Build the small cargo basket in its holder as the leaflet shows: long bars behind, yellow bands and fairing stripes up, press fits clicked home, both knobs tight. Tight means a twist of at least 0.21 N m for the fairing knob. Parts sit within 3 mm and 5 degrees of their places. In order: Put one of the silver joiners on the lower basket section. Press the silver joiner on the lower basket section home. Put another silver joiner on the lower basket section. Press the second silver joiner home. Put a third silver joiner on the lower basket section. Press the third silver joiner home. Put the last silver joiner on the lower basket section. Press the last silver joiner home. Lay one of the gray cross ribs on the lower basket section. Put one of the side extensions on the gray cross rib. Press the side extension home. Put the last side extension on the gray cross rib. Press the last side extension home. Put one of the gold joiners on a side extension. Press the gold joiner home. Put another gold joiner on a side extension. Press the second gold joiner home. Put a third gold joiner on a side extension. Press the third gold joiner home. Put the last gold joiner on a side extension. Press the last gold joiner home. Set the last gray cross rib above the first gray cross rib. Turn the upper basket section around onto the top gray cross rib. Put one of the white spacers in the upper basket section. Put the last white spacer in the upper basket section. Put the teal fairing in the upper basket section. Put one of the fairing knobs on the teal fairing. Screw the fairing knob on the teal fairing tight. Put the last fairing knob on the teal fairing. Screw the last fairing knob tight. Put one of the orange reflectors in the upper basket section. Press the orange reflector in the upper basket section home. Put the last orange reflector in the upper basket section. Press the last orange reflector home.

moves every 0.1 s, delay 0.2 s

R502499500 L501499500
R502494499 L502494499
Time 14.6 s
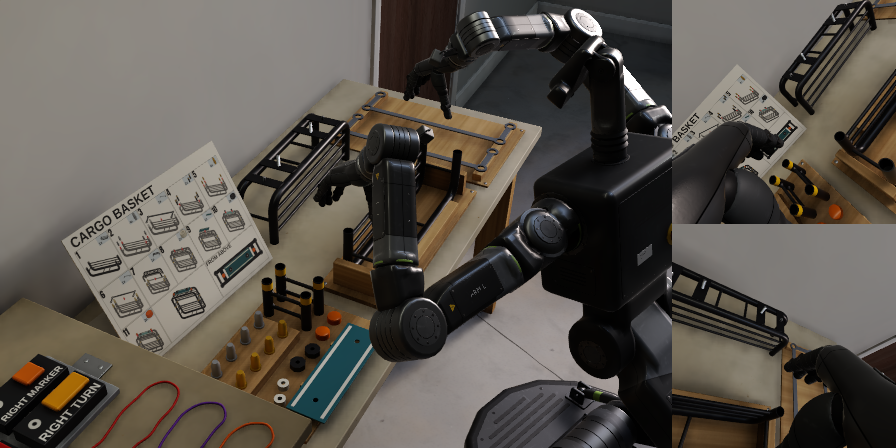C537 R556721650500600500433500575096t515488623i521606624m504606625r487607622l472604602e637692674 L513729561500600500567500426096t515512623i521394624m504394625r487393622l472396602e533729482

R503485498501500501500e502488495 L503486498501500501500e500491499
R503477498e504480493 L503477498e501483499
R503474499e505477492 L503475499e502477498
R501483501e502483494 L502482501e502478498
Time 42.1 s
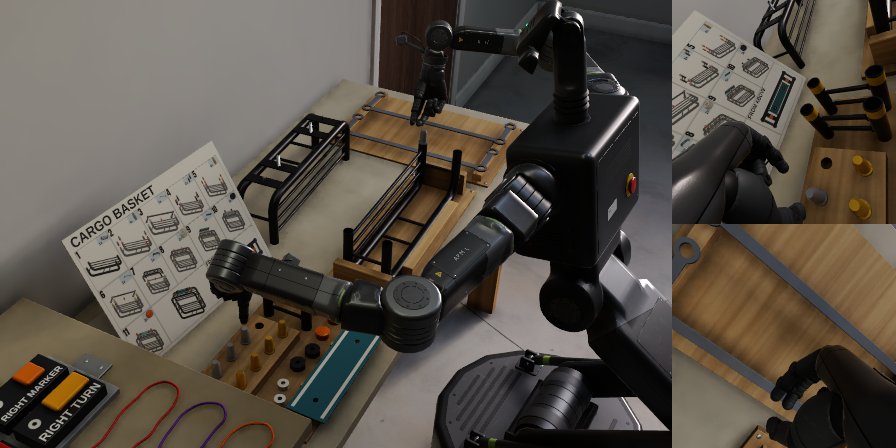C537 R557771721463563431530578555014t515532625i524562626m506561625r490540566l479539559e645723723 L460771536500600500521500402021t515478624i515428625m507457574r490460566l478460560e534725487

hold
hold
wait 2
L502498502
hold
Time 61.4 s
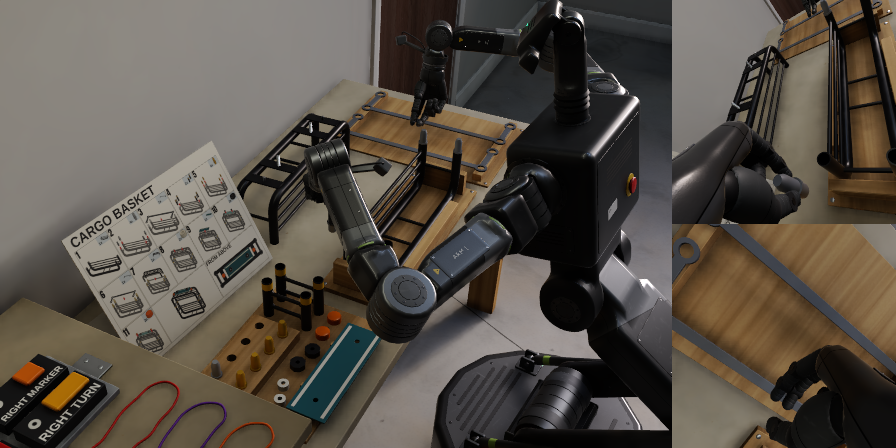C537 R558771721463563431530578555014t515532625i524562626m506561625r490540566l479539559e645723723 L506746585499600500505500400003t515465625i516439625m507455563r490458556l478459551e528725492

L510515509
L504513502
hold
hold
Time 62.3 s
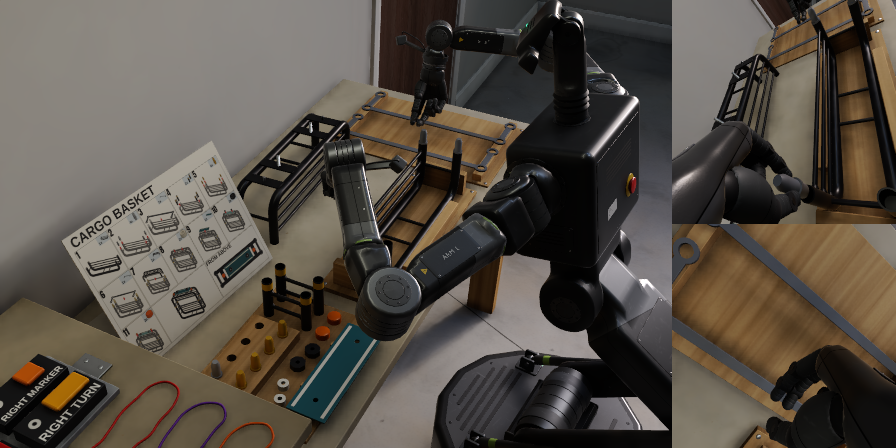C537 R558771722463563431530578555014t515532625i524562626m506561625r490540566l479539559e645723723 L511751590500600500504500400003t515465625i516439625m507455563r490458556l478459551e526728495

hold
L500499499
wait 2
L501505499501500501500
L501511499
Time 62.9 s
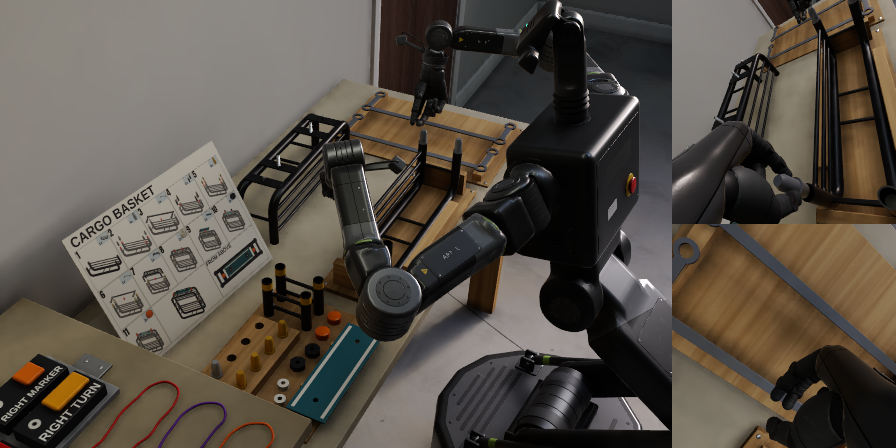C537 R558771721463563431530578555014t515532625i524562626m506561625r490540566l479539559e645723723 L511751590500600500504500400003t516465625i516439625m507455563r490457556l478458551e526727494

L501516499501500501500
L501515500
L501510500
hold
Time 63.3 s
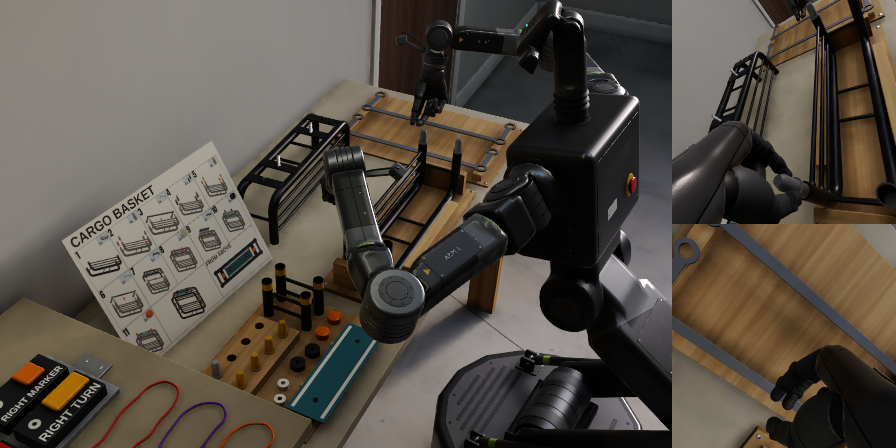C537 R558771721463563431530578555014t515532625i524562626m506561625r490540566l479539559e645723723 L511756590499600501504501400003t516465625i516439625m507455563r490457556l478458551e528727492

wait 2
Lt501493498i501506498
Lt499500500i500501500
Lt500501500i500499500
Lt500502500i500499500
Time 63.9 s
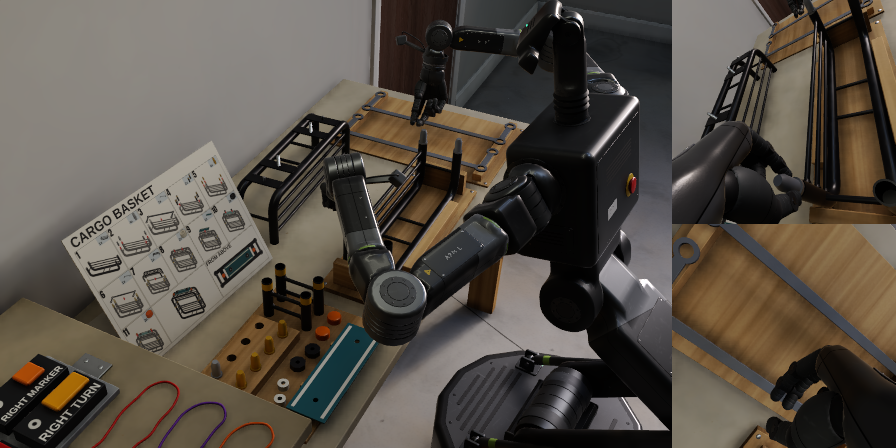C537 R558771721463563431530578555014t515532625i524562626m506561625r490540566l479539559e645723723 L511758590499600501504501400004t516466625i516438626m507455563r490457556l478458551e528727492

Lt501502500i500498500
Lt501502500i500497500
Lt500508500i500493500m500501504r500500503l500501501
Li499496500m500501506r500501504l501502505
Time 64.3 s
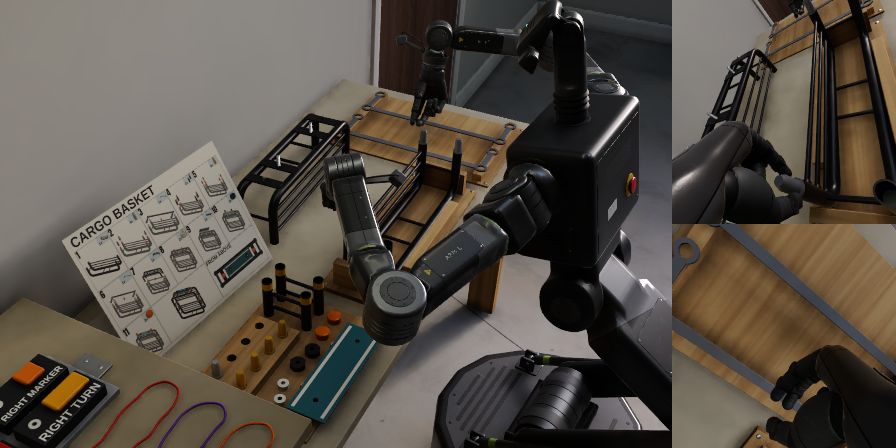C537 R558771721463563431530578555014t515532625i524562626m506561625r490540566l479539559e645723723 L511758590499600501504501400008t516469625i516436626m506455563r490457556l478458551e528727492

Lt499505500m500500507r500502507l500501504
Lm500500506l500501503
Lm500500502r500499503l500500502
Lm500500502r500500502
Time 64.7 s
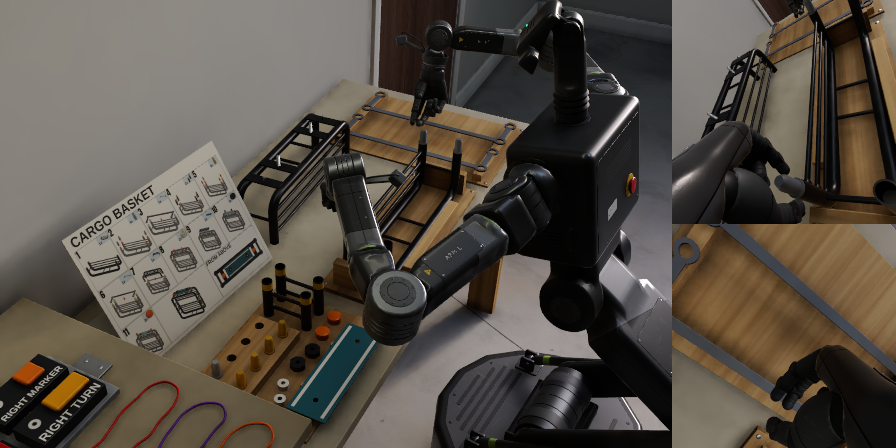C537 R558771721463563431530578555014t515532625i524562626m506561625r490540566l479539559e645723723 L511758590499600501504501400017t516475625i515431626m507456570r490459563l478460556e528727492

L501495499m500500502r500500502l501500502
L501486499
L501478502499500500500m500500502l500500502
L501475507r500501501l500500502
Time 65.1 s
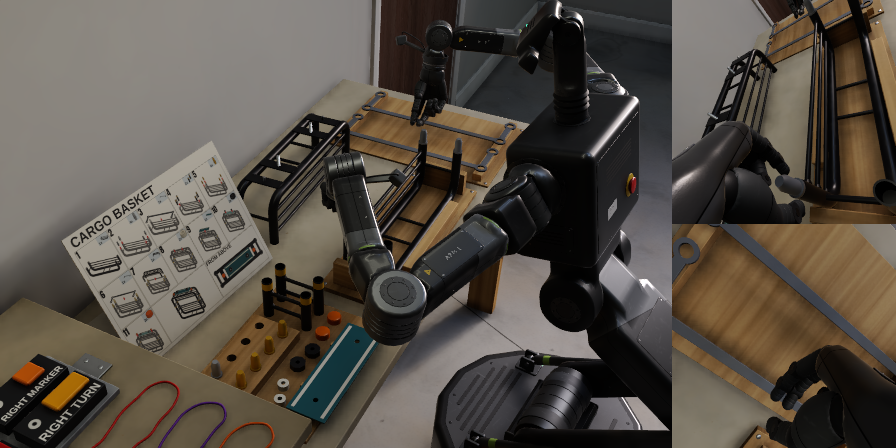C537 R558771721463563431530578555014t515532625i524562626m506561625r490540566l479539559e645723723 L511756590499600501504501400017t516475625i515431626m507456573r490459565l478461558e528727492

L500482512
L500495514500500499500
L501507512
L501513507
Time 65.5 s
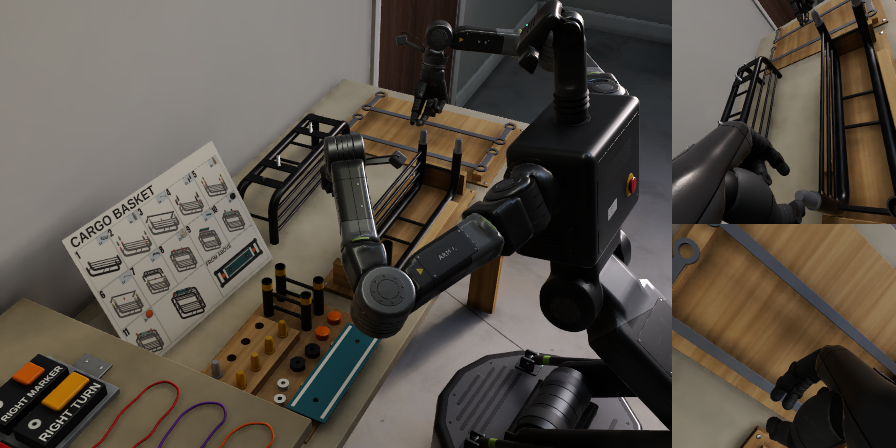C537 R558771722463563431530578555014t515532625i524562626m506561625r490540566l479539559e645723723 L511749593499600500504500400017t516475625i515431626m507456574r490460566l478461560e524729497

L501512502
L501512500t500498499
L500505500
L500494500t501497500
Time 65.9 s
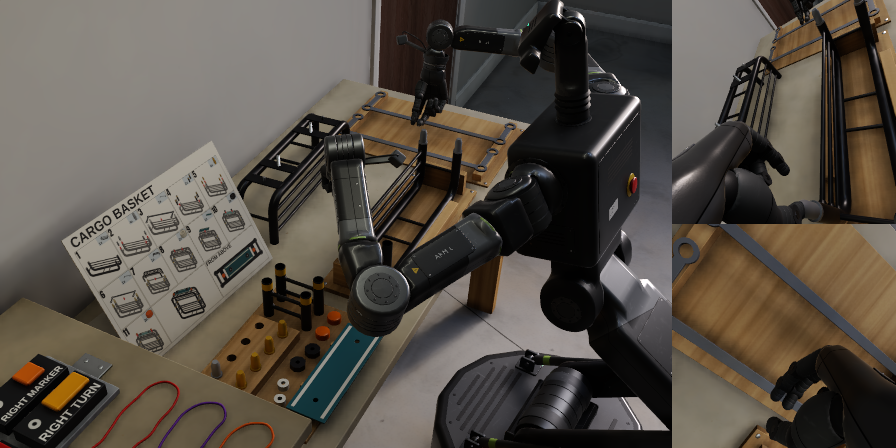C537 R558771721463563431530578555014t515532625i524562626m506561625r490540566l479539559e645723723 L511751596500600500504500400018t515477625i515431626m507456574r490460566l478461560e522731501

L500489500
L500489499t500496500
Lt500499500
Lt500501500
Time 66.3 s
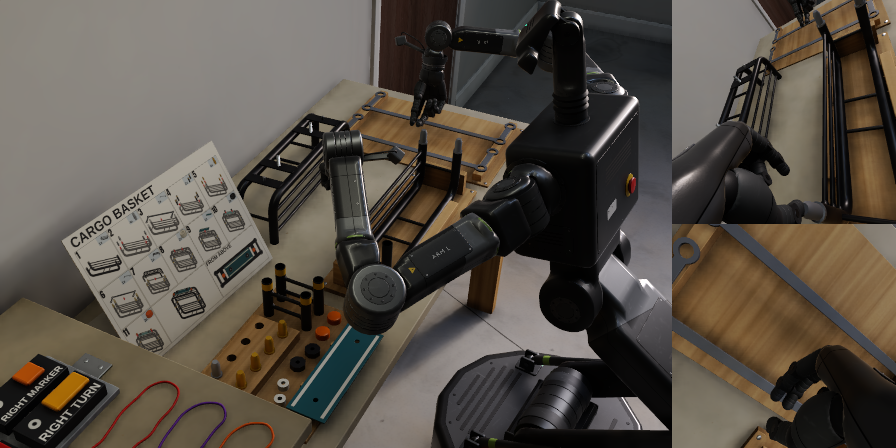C537 R557771722463563431530578555014t515532625i524562626m506561625r490540566l479539559e645724723 L511749596500600500504500400016t515475624i515431626m507456574r490460566l478461560e521731502

hold
L500498499t500503500i500498500
L498491497t500503500i500497500
L494484491
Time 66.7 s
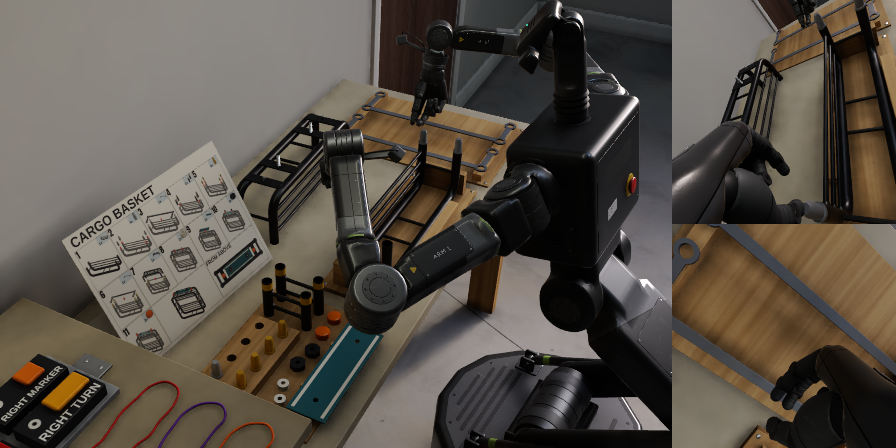C537 R558771722463563431530578555014t515532625i524562626m506561625r490540566l479539559e646723723 L511749596500600500504500400016t515475624i515431626m507456574r490460566l478461560e521731501

L484488477500499500500
L474498463500498500500
L466505453500497500500
L464507451500497500500
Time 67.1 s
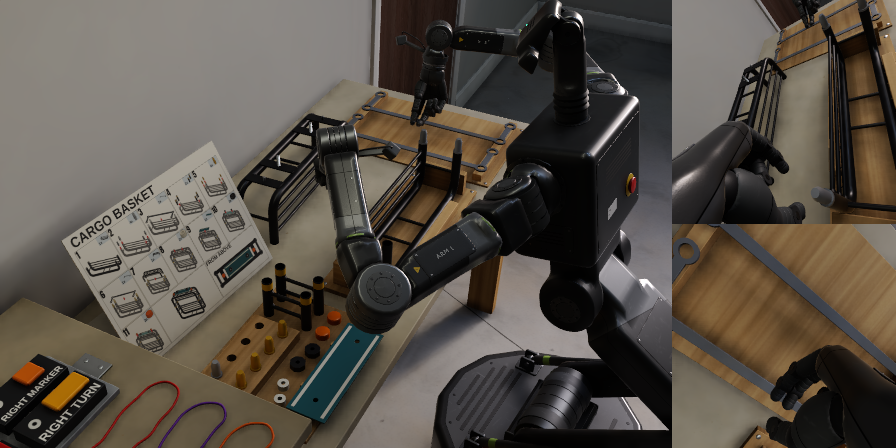C537 R558771722463563431530578555014t515532625i524562626m506561625r490540566l479539559e646723723 L505745588500600500505500400020t515478624i515428626m507456574r490460566l478461560e525728496

L464507451500497500500
L464507451500497501500
L464507451500497501500
L464507451499497500500
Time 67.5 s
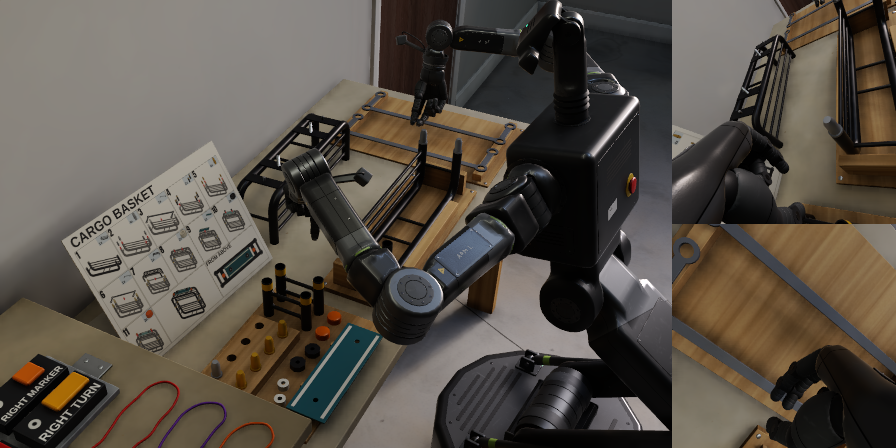C537 R558771721463563431530578555014t515532625i524562626m506561625r490540566l479539559e645723723 L490748569500600501509501400020t515478624i515428626m507456574r490460566l478461560e535720485

L464507451499497500500
L464507451500497500500
L464507452500497501500
L464507452499497500500
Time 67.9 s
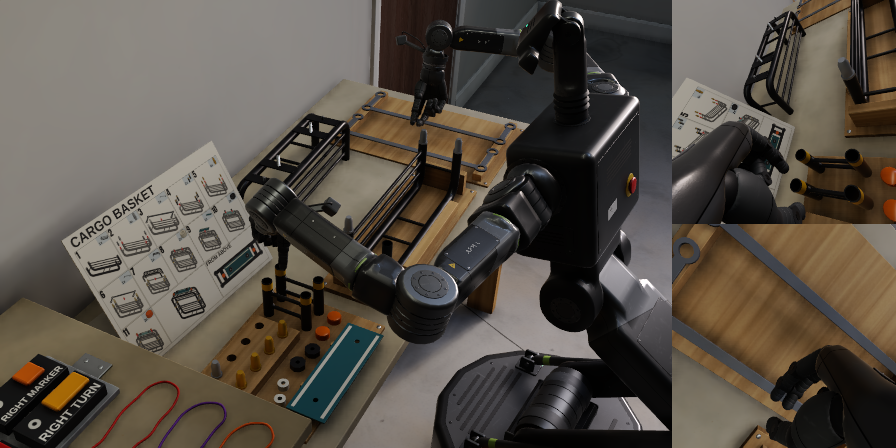C537 R557771721463563431530578555014t515532625i524562626m506561625r490540566l479539559e645723723 L475751549500600501513501401020t515478624i515428626m507456574r490460566l478461560e538716483

L465506452499497500500
L464507451499497500500
L464510452499497501500e479516519
L467516456499498501500
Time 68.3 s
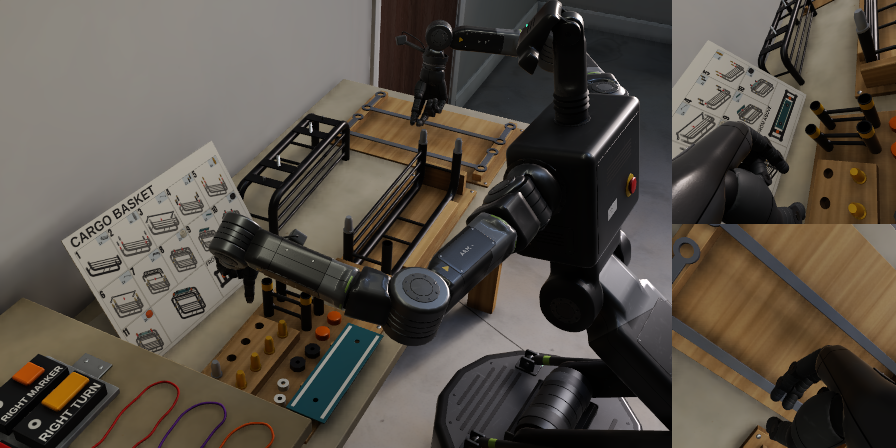C537 R557771721463563431530578555014t515532625i524562626m506561625r490540566l479539559e645723723 L462754532501600501517501401021t515478624i515428626m507456574r490460566l478461560e535720485

L475525466499498501500
L483535477
L492535489499499500500
L497528496
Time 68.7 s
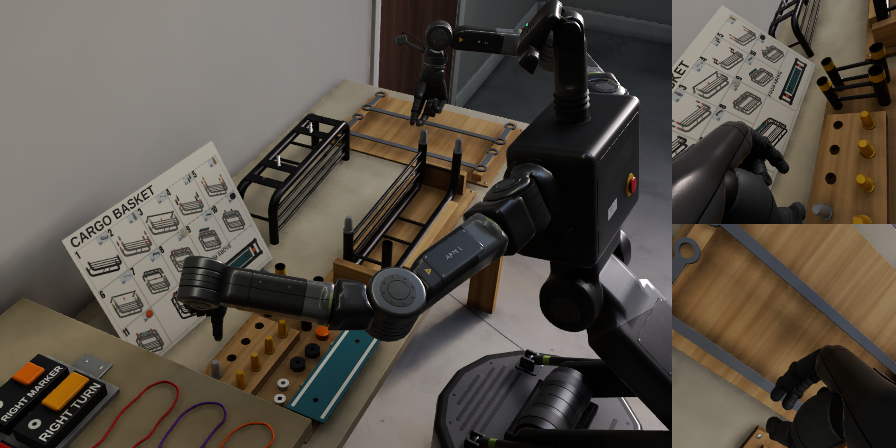C537 R557771721463563431530578555014t515532625i524562626m506561625r490540566l479539559e645723723 L450763516500600501520501402021t515478624i515428626m507456574r490460566l478461560e527726493

L501516500
hold
hold
hold
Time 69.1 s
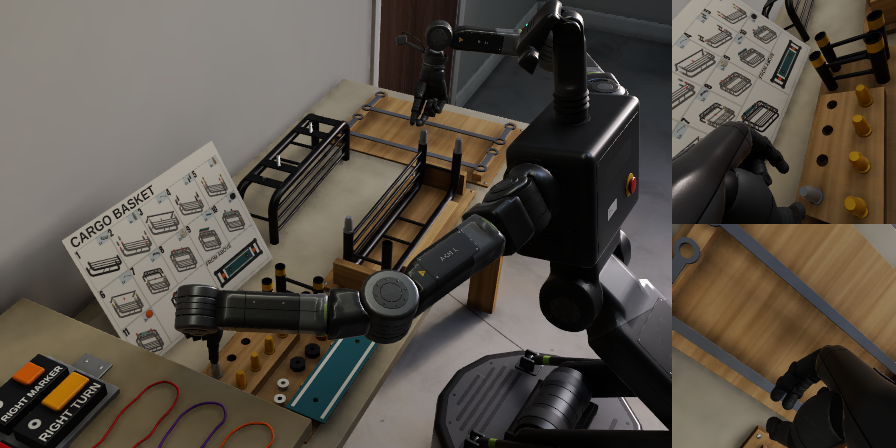C537 R557771721463563431530578555014t515532625i524562626m506561625r490540566l479539559e646723723 L448773515500600500520500402021t515478624i515428626m507456574r490460566l478461560e525729495

hold
hold
L501498501
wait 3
L502505501t500494500i500506500
L502513501
L501522500t500494500i500506500
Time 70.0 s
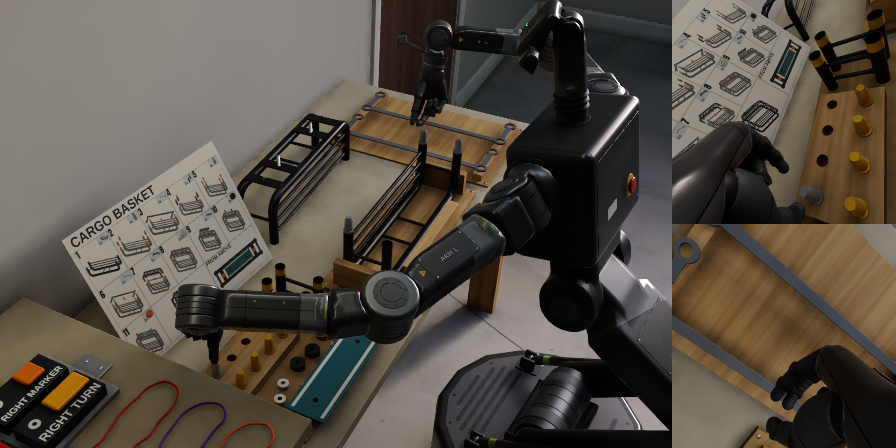C537 R557771721463563431530578555014t515532625i524562626m506561625r490540566l479539559e645723723 L448773515500600500521500402019t515477624i515429626m507456574r490460566l478461560e526729495

L501526500t500495500i500507500
L501525500t500496500i500506500
L501519501t500496500i501507500
L501510501t500496500i501507500
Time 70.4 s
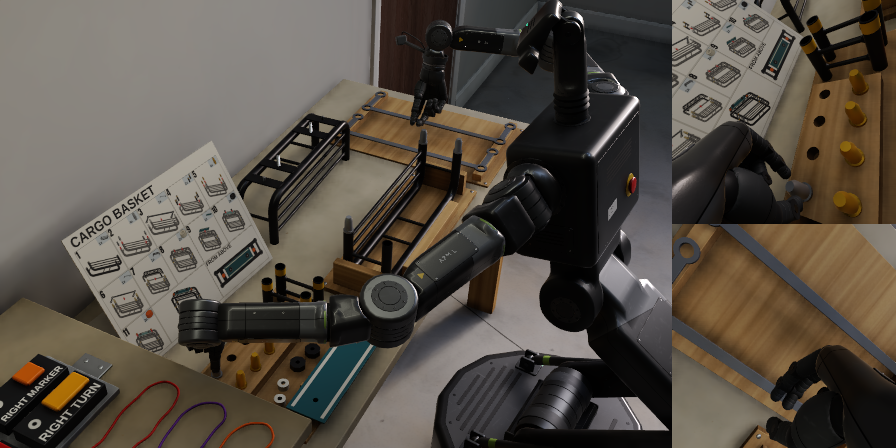C537 R557771721463563431530578555014t515532625i524562626m506561625r490540566l479539559e645723723 L448783515500600500521500402007t515470624i515438626m507456574r490460566l478461560e526733496

Lt500498499i501504499
Lt500493498i501507497m500500499r500500499l501500499
Lt501488496i502511495m500500497r500500497l501500497
Lt501486496i502513495
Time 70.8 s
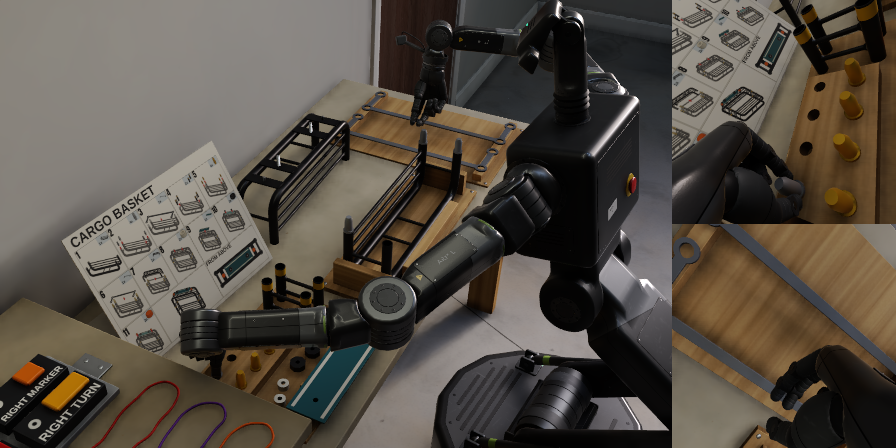C537 R558771721463563431530578555014t515532625i524562626m506561625r490540566l479539559e645723723 L448786515500600500520500402005t515469624i516441626m507456574r490460566l478461560e526734496

L501497500m500500497r500500497l501500497
L501488500m500500497r500500497l501500498
L501476500m500500497l501500498
L502462500t502487496m500500497r500500497l500500498
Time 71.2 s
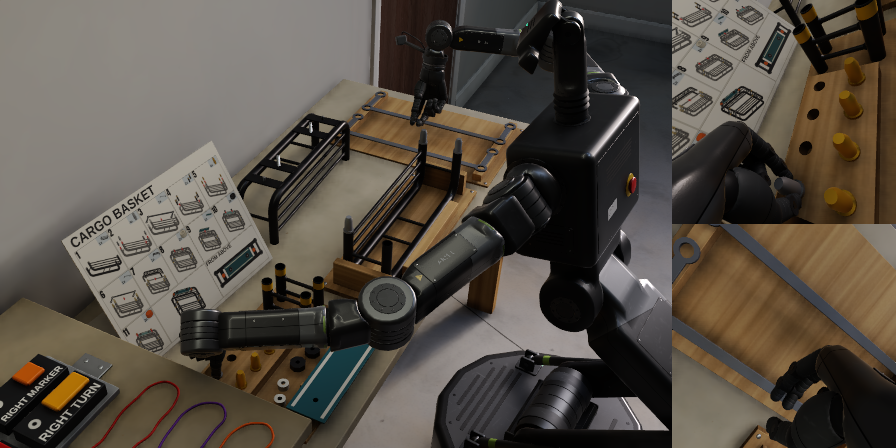C537 R557771721463563431530578555014t515532625i524562626m506561625r490540566l479539559e645723723 L448785515500600500520500402004t515468624i516442625m507456570r490460562l479460556e526733496

L503454501
L506451503500502500500m500500497r500499497l500500498
L510451507500504500500
L519455515500506500500m500500497r500499498l500499498
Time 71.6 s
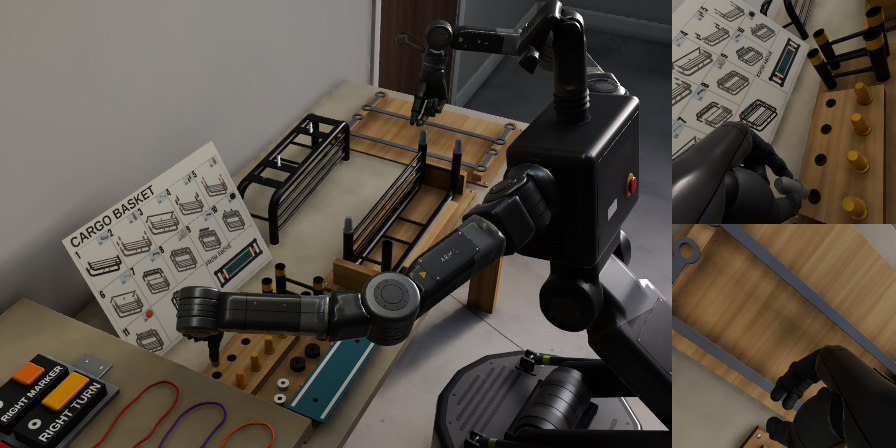C537 R558771721463563431530578555014t515532625i524562626m506561625r490540566l479539559e646723723 L449769515500600500520500402004t515468624i516441625m507456567r490460559l479460554e526729495

L529461523500506500500
L539472530500507500500
L545481534500507500500t502487496m500499499r500499499l500499499
L548489537500508500500
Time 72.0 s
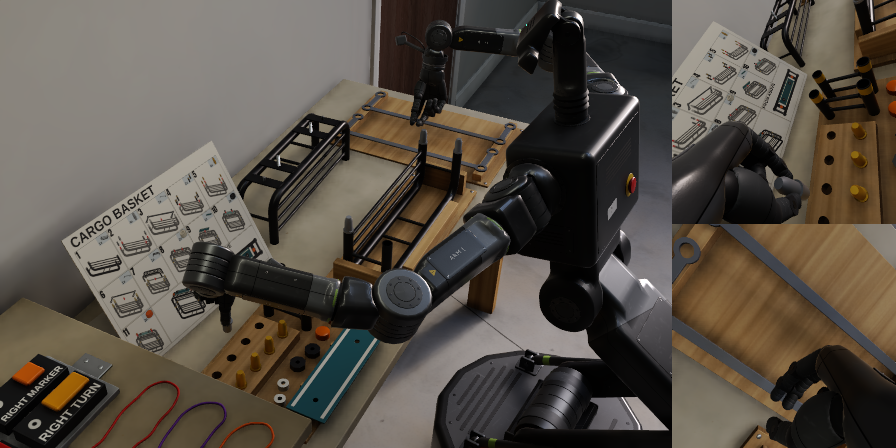C537 R557771721463563431530578555014t515532625i524562626m506561625r490540566l479539559e645723723 L459754523499600500512500401004t515468624i516441625m507456564r490459557l478459552e532722488

L549493539501509499500e525476483
L550495540501510499500r499498499e520483488
L549494539501510499500
L549493538501510500500
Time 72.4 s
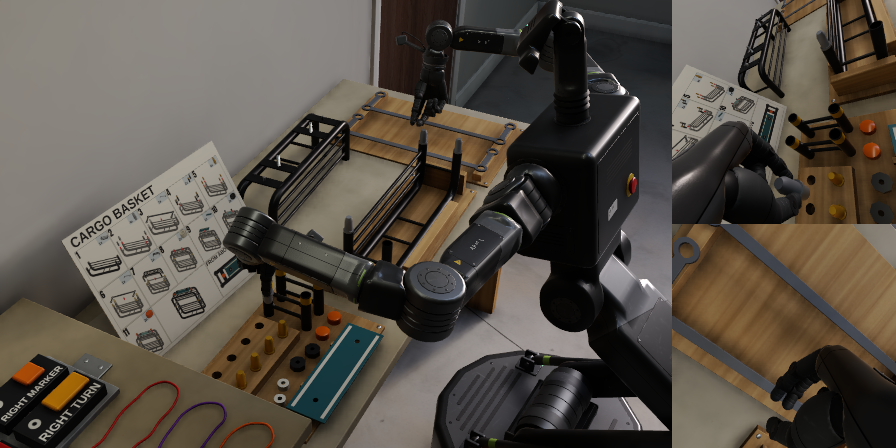C537 R558771721463563431530578555014t515532625i524562626m506561625r490540566l479539559e645723723 L475751536500600499501499400005t515468624i516441625m507455563r490458556l478459551e540714481

L549494538501510500500
L549494538501510499500
L548494538501511499500
L548494538501511499500
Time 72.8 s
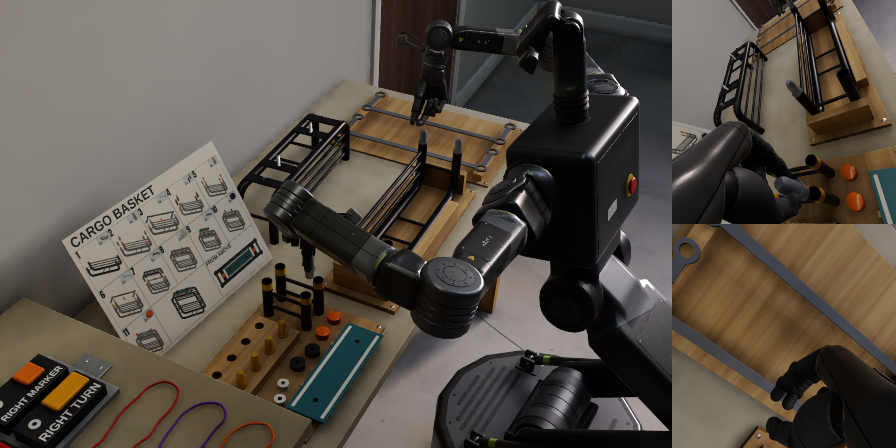C537 R558771721463563431530578555014t515532625i524562626m506561625r490540566l479539559e645724723 L497749552499600499486499401005t515468624i516441625m507455563r490457556l478459551e547709478

L548493539501510500500
L548493538501510500500
L548494538501510500500
L544497535501509499500
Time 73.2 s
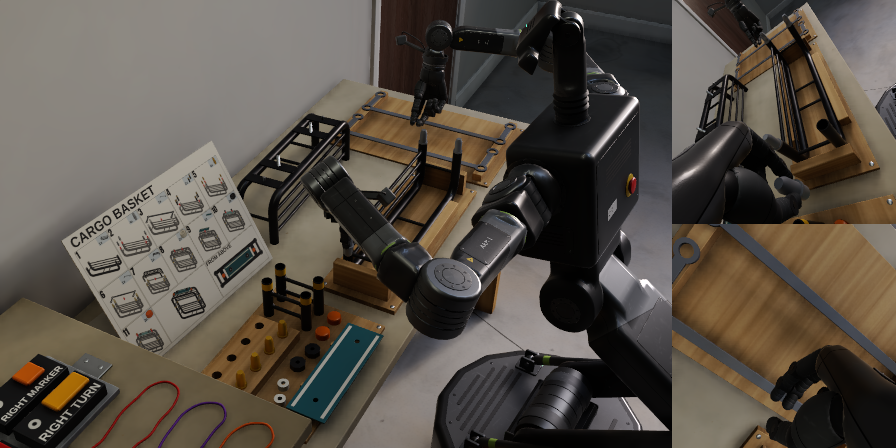C537 R558771721463563431530578555014t515532625i524562626m506561625r490540566l479539559e645724723 L513747566499600499474499404005t515468624i516441625m507455563r490457556l478459551e545710479

L538501530501507499500
L525509519500505499500
L513516509500503500500
L505513502
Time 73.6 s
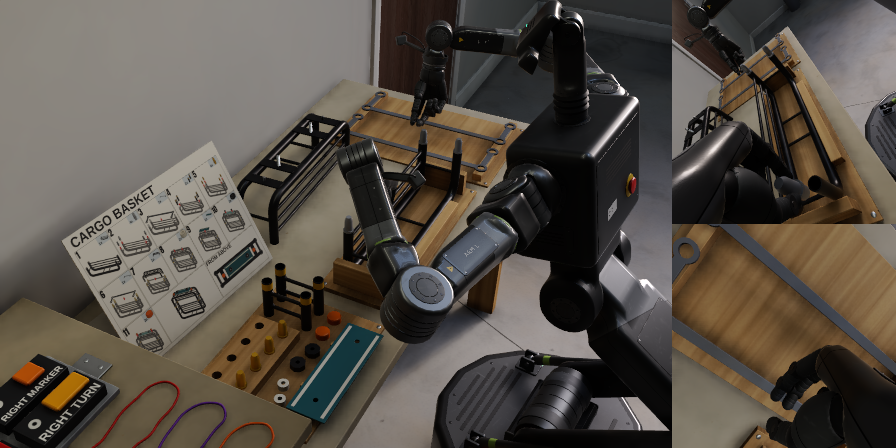C537 R558771722463563431530578555014t515532625i524562626m506561625r490540566l479539559e645724723 L530748579500600500462500407005t515468624i516441625m507455563r490457556l478459551e534720486

hold
hold
Lt503487496i502512496
hold
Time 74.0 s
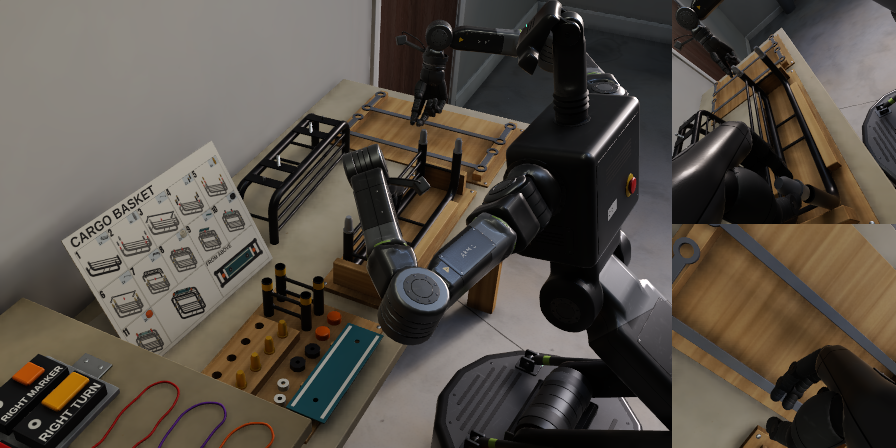C537 R558771721463563431530578555014t515532625i524562626m506561625r490540566l479539559e645724723 L531751580500600500461500408005t515468624i516441625m507455563r490457556l478459551e535720485

hold
hold
L501500499
hold
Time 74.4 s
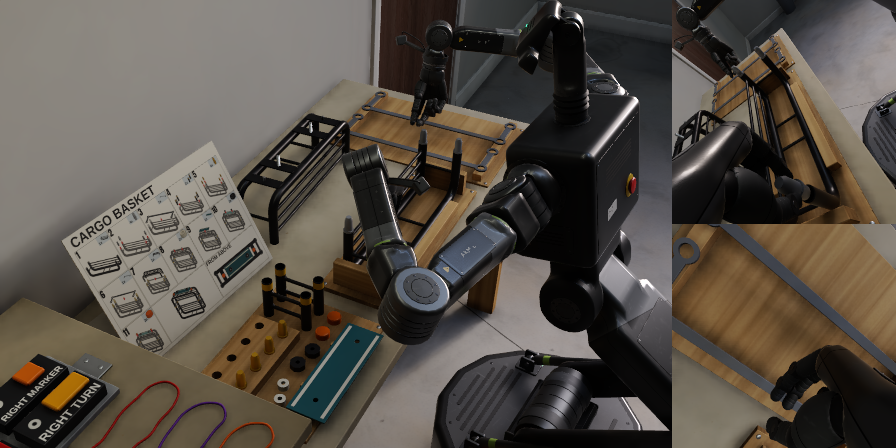C537 R558771721463563431530578555014t515532625i524562626m506561625r490540566l479539559e645724723 L531751580500600500461500408005t516468624i516441625m507455563r490457556l478459551e535720485

hold
hold
L500505500
L500511501501500500500
L500516501
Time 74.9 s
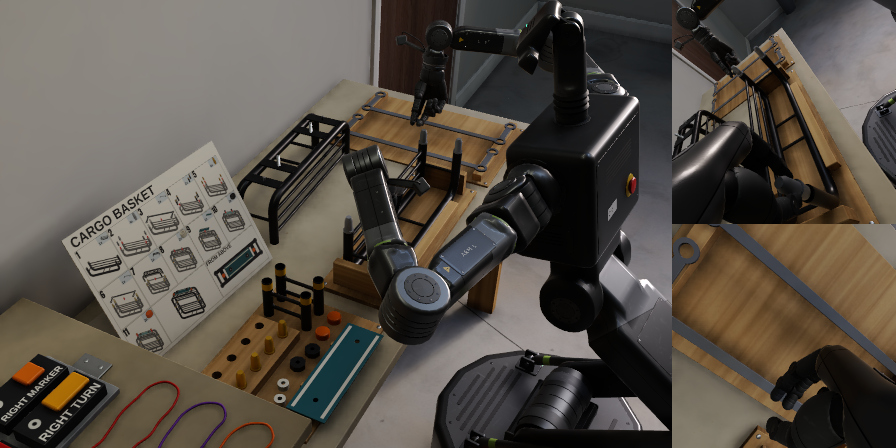C537 R558771721463563431530578555014t515532625i524562626m506561625r490540566l479539559e645724723 L531752580500600500461500408005t516468624i516441625m507455563r490457556l478459551e535720485

L501515500
L501510499
hold
hold
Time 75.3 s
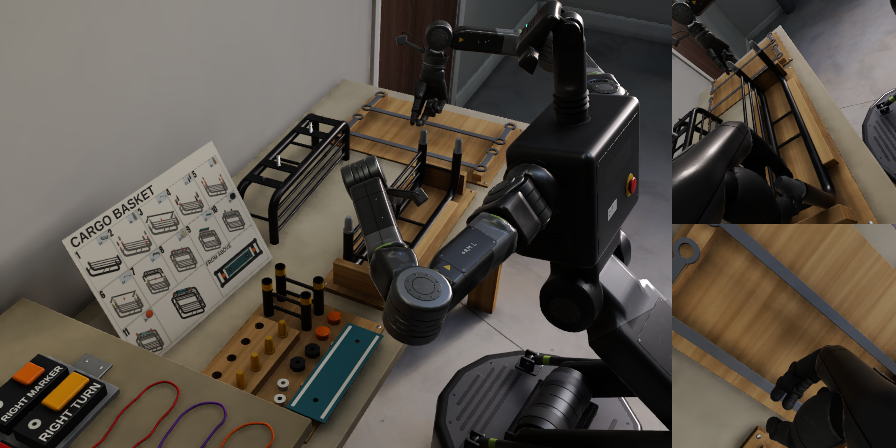C537 R558771721463563431530578555014t515532625i524562626m506561625r490540566l479539559e645724723 L531758580500600501461501408005t516468624i516441626m507455563r490457556l478459551e536719484

hold
Lt501494498i501506498
Lt499500500i500501500
Lt500501500i500499500
Lt500502500i500499500
Lt501502500i500498500
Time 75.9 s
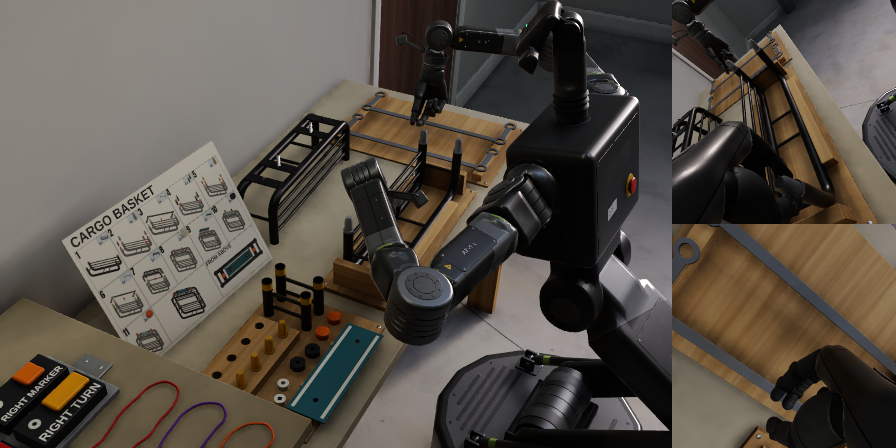C537 R558771721463563431530578555014t515532625i524562626m506561625r490540566l479539559e645724723 L531758580500600501461501408007t516469624i516440626m507455563r490457556l478459551e536719484

Lt501503500i500498500
Lt500506500i499492499m500502503r500501504l500500502
Lt499504500m500502504l500501503
Li499495500m499501508r500502507l501503504
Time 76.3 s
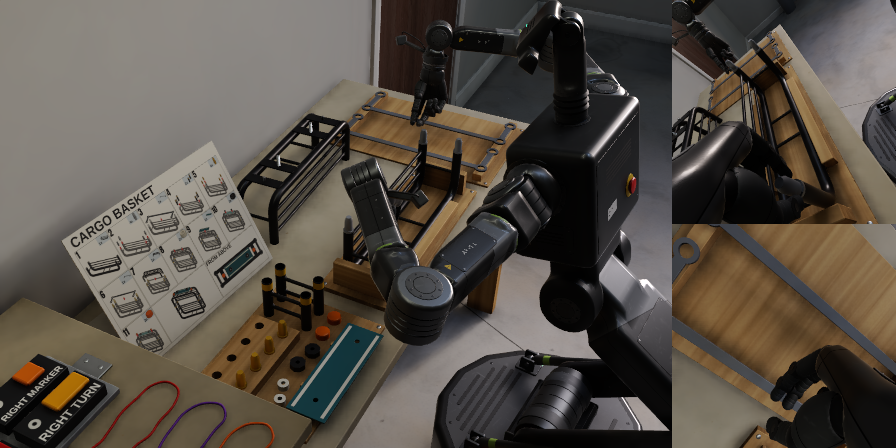C537 R558771721463563431530578555014t515532625i524562626m506561625r490540566l479539559e645724723 L531758580500600501461501408012t517473624i516436626m507456564r490457557l478459551e536719484

Lr500500504l501502505
L501495500m500500503r500499503l500500503
L501487500m500500502r500500502l500499503
L501480502t499500500m500500502l500500502
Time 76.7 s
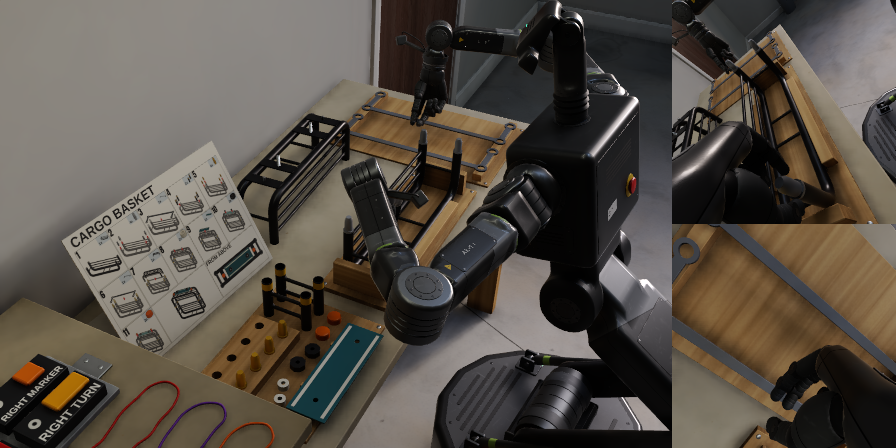C537 R558771721463563431530578555014t515532625i524562626m506561625r490540566l479539559e645724723 L531758580500600501461501408016t516475624i515431626m506457571r490458563l478461557e536719484

L503475505
L505482509499500500500m500500502r500501501
L507495512m500499502l501500501e484513514
L506507511r500501501
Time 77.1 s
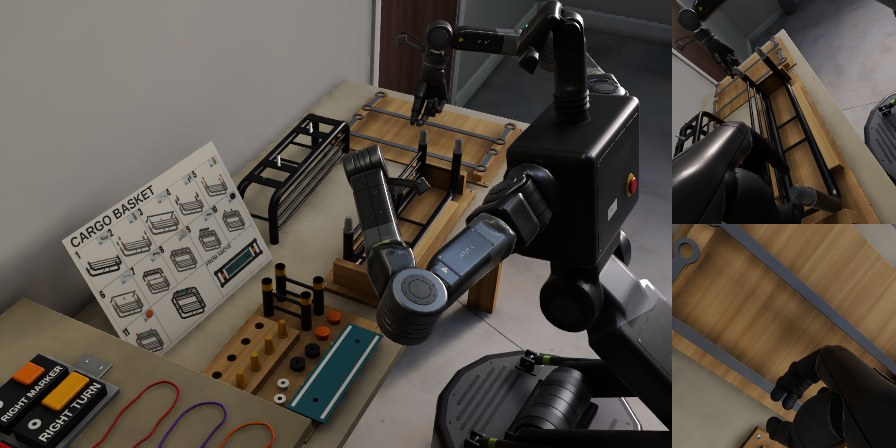C537 R558771721463563431530578555014t515532625i524562626m506561625r490540566l479539559e645724723 L532750581500600501461501408016t515475624i515431626m506457573r490459564l478461559e534721486

L504513505r500500501
R501499499 L502512501
hold
L501504500t502498501
